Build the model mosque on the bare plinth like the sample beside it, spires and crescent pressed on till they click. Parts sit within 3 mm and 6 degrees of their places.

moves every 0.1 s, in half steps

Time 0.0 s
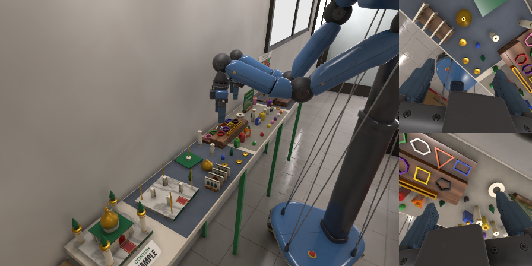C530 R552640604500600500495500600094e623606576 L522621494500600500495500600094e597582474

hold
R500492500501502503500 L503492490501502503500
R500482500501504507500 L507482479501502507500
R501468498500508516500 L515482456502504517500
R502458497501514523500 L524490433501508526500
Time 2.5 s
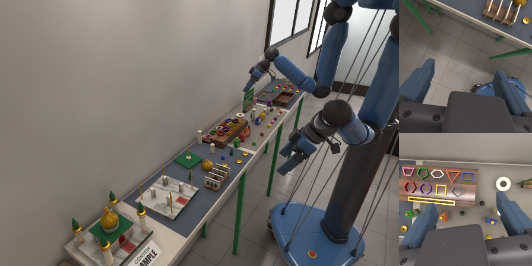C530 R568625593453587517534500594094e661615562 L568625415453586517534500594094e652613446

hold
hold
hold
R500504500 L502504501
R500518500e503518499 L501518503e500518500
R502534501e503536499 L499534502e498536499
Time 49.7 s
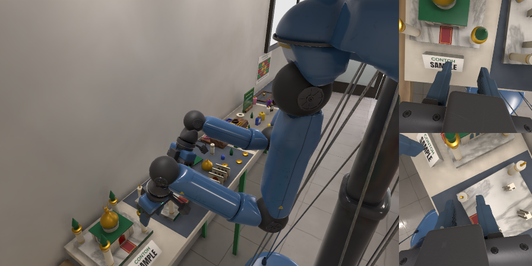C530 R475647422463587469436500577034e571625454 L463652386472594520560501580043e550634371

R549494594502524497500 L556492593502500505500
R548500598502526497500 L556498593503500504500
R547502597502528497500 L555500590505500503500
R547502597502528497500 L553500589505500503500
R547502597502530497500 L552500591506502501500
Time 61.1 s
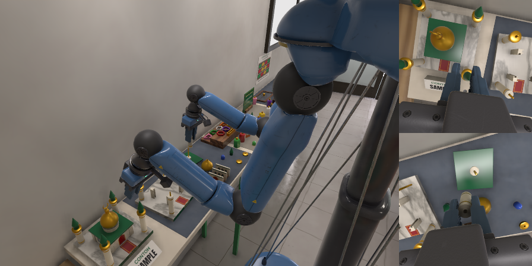C530 R487649491487599510560500580020e568623471 L446640394464591518554505584019e531632375

R424498430 L517510395497496496500
R424498430 L519522396497496494500
R426500431 L517542409499496493500
R430500433 L515560424500496491500
R440498444 L510564449499496493500
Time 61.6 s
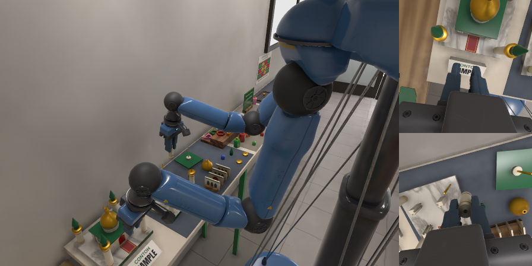C530 R467649472487599510560500580020e553613464 L450651369469594517551501586019e538633369

R453498458 L507562474500496496500
R468500471500500500500 L503546490
R480498482 L504530497
R490498492
L500502500
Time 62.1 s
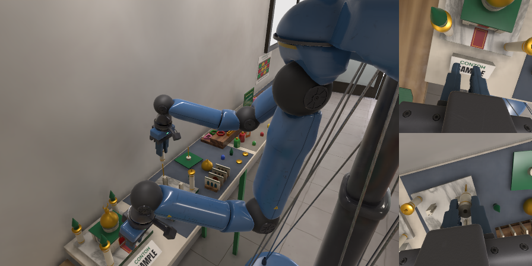C530 R460649466487599510560500580020e546607461 L451660367470594516550501587019e542634369

hold
hold
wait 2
R500510500
R500520500499500502500
R500520500
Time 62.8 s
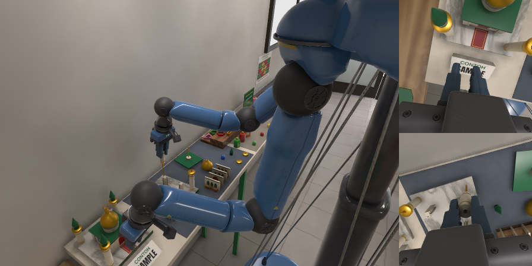C530 R460651466487599510560500580020e547607461 L451660367470594516550501587019e542634369

R499512502
R499508502
R500506500
R500506500
R500508500
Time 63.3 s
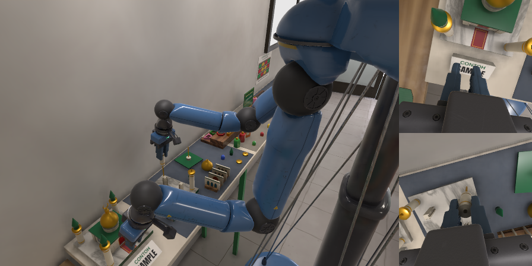C530 R460654466486599509560501580020e547607461 L451660367470594516550501587019e542634369

hold
hold
hold
R501518498
R501540498
R500558500
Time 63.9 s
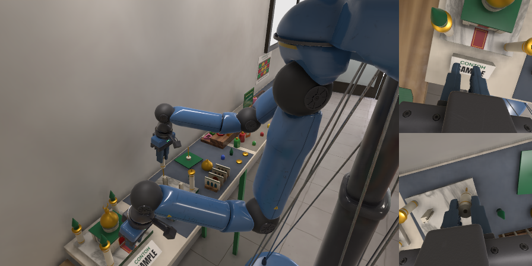C530 R460659466487599509560500580020e547608461 L451660367470594516550501587019e542634369

R499564502
R500560500
R500546500
R500528500
R500514500502500501514
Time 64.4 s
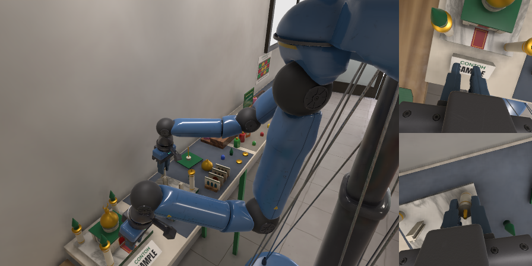C530 R460673466486599509560501580020e547608461 L451660367470594516550501587019e542634369

hold
hold
hold
hold
hold
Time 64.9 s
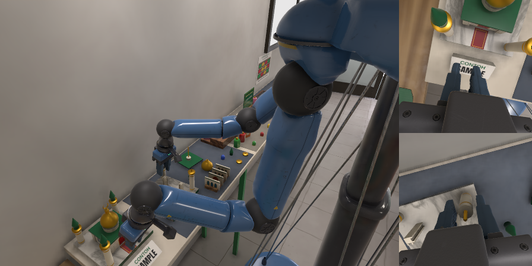C530 R459674466486599510560500580034e547608461 L451660367470594516550501587019e542634369

R502496501 L503498502
R502478501 L511488513
R502458501500500500484 L522480531
R510434506 L541484557
R527424513499498502500 L558494581
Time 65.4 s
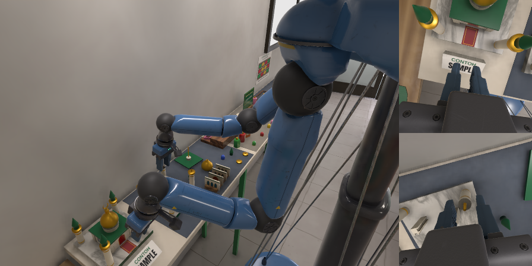C530 R460665467486598510560500580034e549609461 L456657374470594516550501587019e547634371

R557448529501496503500 L567498590
R585480545504496505500 L567498590
R598496550504496505500 L566498592
R598500550504494505500 L566500592
R595502551506494506500 L564500591
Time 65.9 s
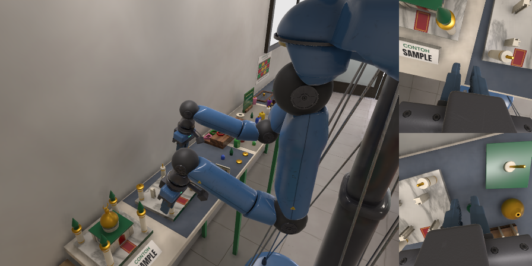C530 R482658478481597512556501583018e569624465 L474657399470594516549501587019e562634368

R595502551506496506500 L564500591
R595502551504496505500 L564500591
R595502551504494505500 L564500591
R594500550504494505500 L566500592
R588500547504496505500 L565500593
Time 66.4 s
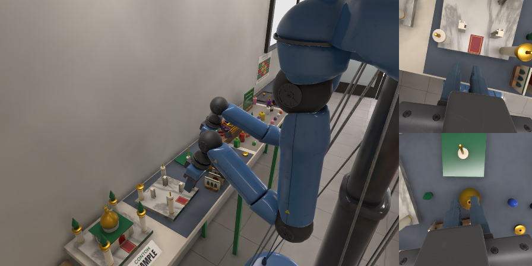C530 R508658492474595515552501586018e595633465 L492657424469594516549501587019e561634362

R576502540505496503500 L565500593
R562504532503498502500 L563502592
R541506521502498501500 L562510590
R523508513 L558520585
R510506506 L544536566
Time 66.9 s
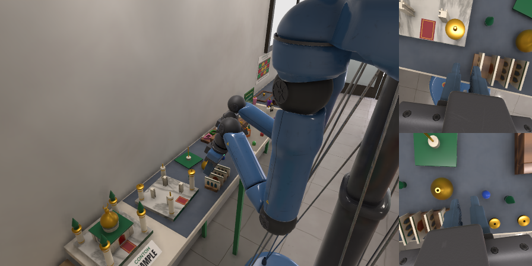C530 R523659499471594516549500587018e608634462 L510659448469594516549501587019e553634369

L528548541
L513544521
L505532507
L502516501
hold
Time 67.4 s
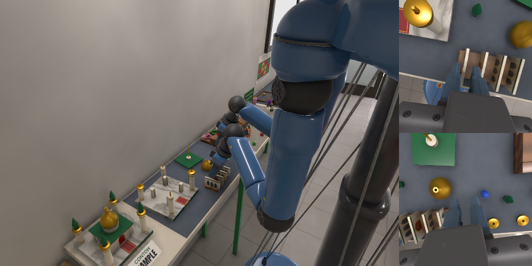C530 R523660499472595516550500587018e608634462 L514668454470594516550501587019e553634370

hold
L499514502501500498500
L497530501501502498500
R500500500 L498540499
L499540497
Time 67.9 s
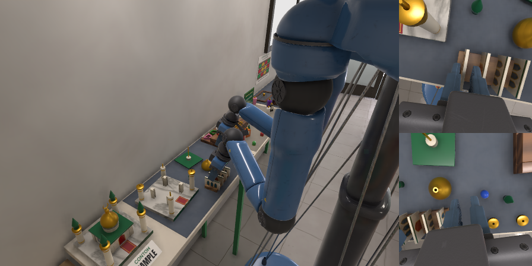C530 R523660499472595516550500587018e608634462 L513674454471594517550500586019e553634369

L501530498
L500518500
L500510500
hold
hold
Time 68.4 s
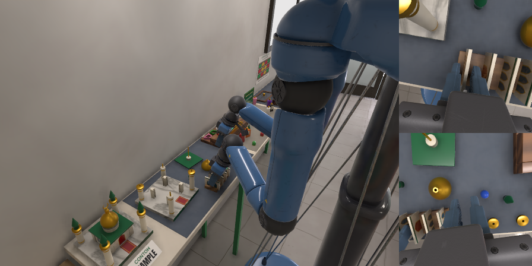C530 R523660500472595516550500587018e608634462 L513679454471594517550500586019e553634368

L500498500501500498482
hold
hold
hold
hold
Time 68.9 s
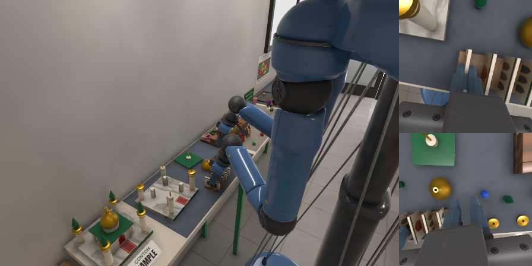C530 R523660499472595516550500587018e608634462 L513679454471594517550499586005e553634368

hold
L500496500
L500482500
L500462500502500501500
L496434500503500502500
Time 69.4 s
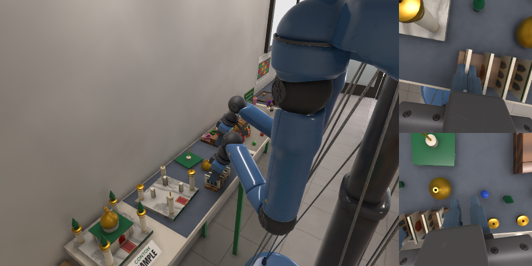C530 R523660499472595516550500587018e608634462 L513676454471594518550499586004e553634368

R501498498 L489412499507500504500
R501490489 L478404495508500507500
R505482475497500496500 L466408488510498508500
R510486446496500491500 L447420480510498508500
R512496422493500487500 L431436473509500509500
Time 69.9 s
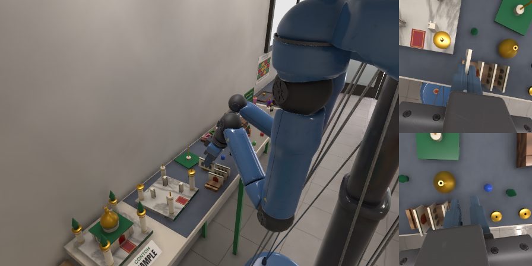C530 R524657493475596515550499587018e608634462 L505651451466591525550494586004e552634371

R513516416492500486500 L417456468505500507500
R511534426492500489500 L409474463502498505500
R508544452494500490500 L408490460497498505500
R504546477495500493500 L408500460493500501500
R503536490496500495500 L410512461490500497500
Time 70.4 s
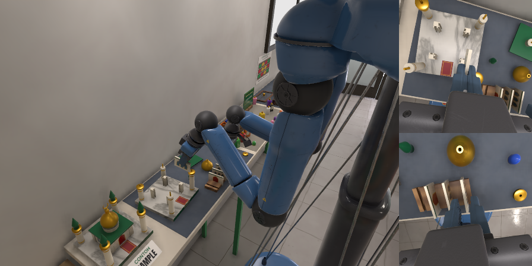C530 R527666477485598510550499587018e610634461 L481644441463589526550496586004e548634376

R502522497 L412522460490498494500
R500510500498500499500 L424540464490498492500
L440556471490500492500
L462560481492500493500
R501500498 L481554489496500495500
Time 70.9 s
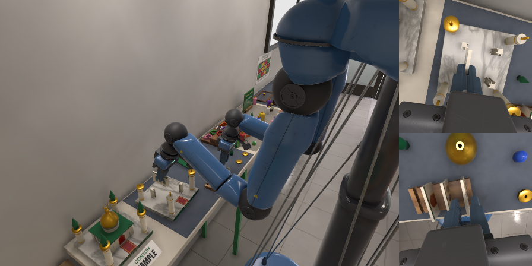C530 R527669477486599508550500587018e611634461 L462656433469594518550500587004e540633380

L494542494
L501526498
L502512501
hold
hold
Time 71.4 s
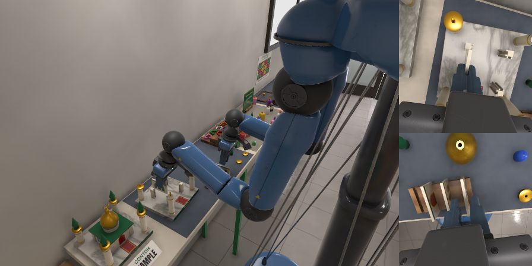C530 R527669477486599508550500587018e611634461 L461663432470594517550500587004e541633379

hold
R499514502 L502504501
R497530501 L502508501
R500540500 L500508500
R500540500 L500508500
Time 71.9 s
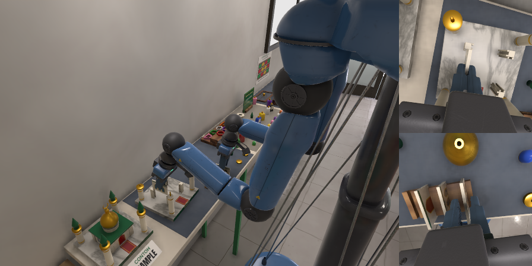C530 R526675477486599508550500587018e612634461 L461664432470594517550500587004e541633379

R500532500 L501508498
R500520500 L501506498
R500508500 L500506500
L500508500
hold
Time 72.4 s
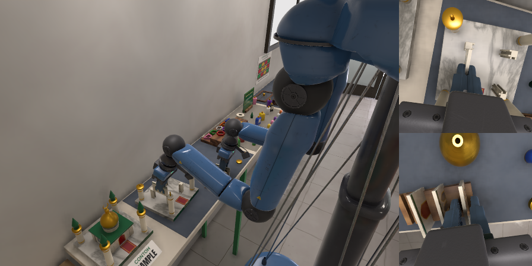C530 R526680477486599508550500587018e613634461 L461666432470594517550500587004e542633378

L500502500
hold
R500500500
L500502500
L500516500
L500534500
L500542500
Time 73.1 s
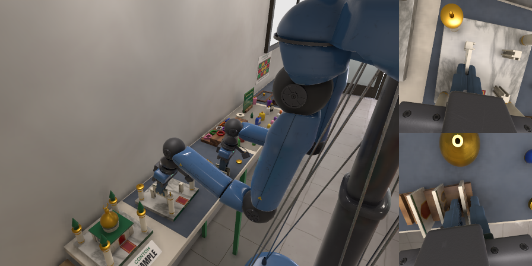C530 R526680477486599508550500587018e613634461 L461670432470594517550500587004e543634378

L500538500
L500526500
L500514500
hold
hold
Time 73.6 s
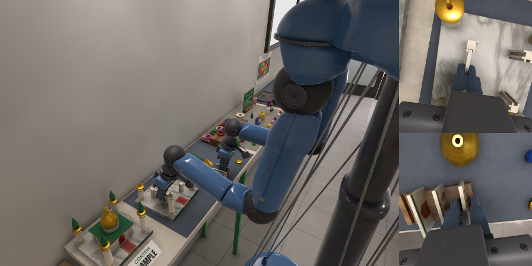C530 R526680477486599508550500587018e613634461 L461676432470594517550500587004e544634377

R500500500500502500482 L500502500499500497514
hold
L502502501500500500500
hold
hold
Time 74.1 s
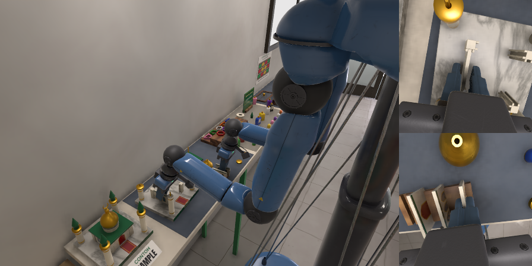C530 R526680477486599508551500586004e613634461 L461677432471594517550500587018e544634377

hold
R500496500 L500496500
R500478500 L500478500
R500456500 L498454499500498500516
R500428500 L498426495
R496406500 L498406487500496500500
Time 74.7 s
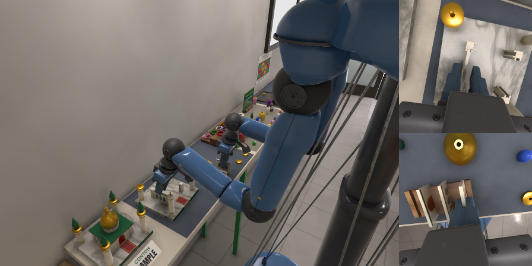C530 R526670477486599508550500586004e611634461 L461667432470594517549500587018e542633378

R479408497502500505500 L496400470500494500500
R455424491501500510500 L492406452500492500500
R424454485502500517500 L487424429500492500500
R398480482502500524500 L484444411498492499500
R388492479503500531500 L483464399498490499500
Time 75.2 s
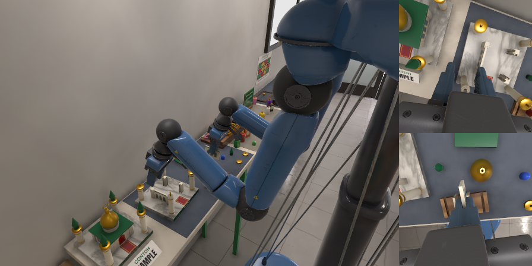C530 R511654474473596510550505586004e597633462 L459644416469594515543500590034e537633378

R386496478501498535500 L484480393500490500500
R391496478500498537500 L484492390500492500500
R395496475499500538500 L484500390498492499500
R393496470499500538500 L484506390497490501500
R396496465497498530500 L484516393499490502500
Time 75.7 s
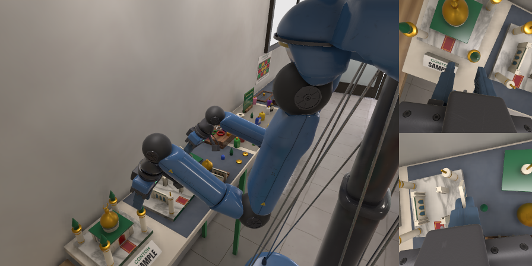C530 R480653468444582510546520587004e589631461 L454642387468594512535500594034e537633373

R412498460495498509500 L486534403500492500500
R432504457496498486500 L485552416498494499500
R463504463497498473500 L489562441498494499500
R492504470498498467500 L495562468497494501500
R509504475500500463500 L499548486
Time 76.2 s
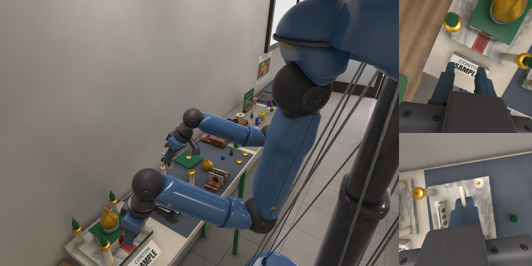C530 R465653457454589507547517587004e569624458 L451656367468594510530500596034e542634370

R517502478501500462500 L502528497499498502500
R524504474500500463500 L502514501
R526510473501500466500
R522526480500500475500
R514542487502500485500
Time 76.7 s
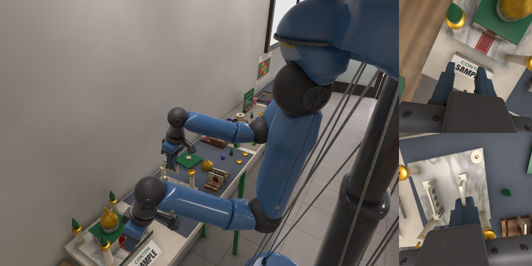C530 R471655451482598508550502587004e558617455 L451660367467594509529501596034e544634370

R507542495
R503528499
R502514501
R502504501498500499500
L501500498
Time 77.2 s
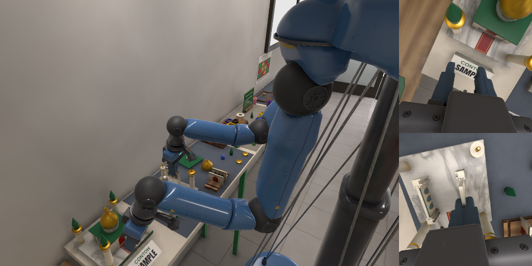C530 R472663450487599508550500587004e558617455 L451660367467594509529501596034e544634370

R500498500500500500500
hold
R500500500
R500502500
R498506499501500503500
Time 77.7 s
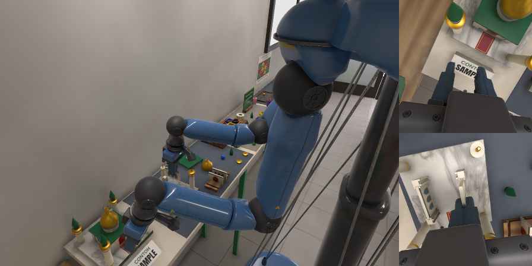C530 R472664450487599508550500587004e558617455 L451660367467594509529501596034e544634370

R496508500503500504500
R498508499
R500508500
R502508501
R500506500
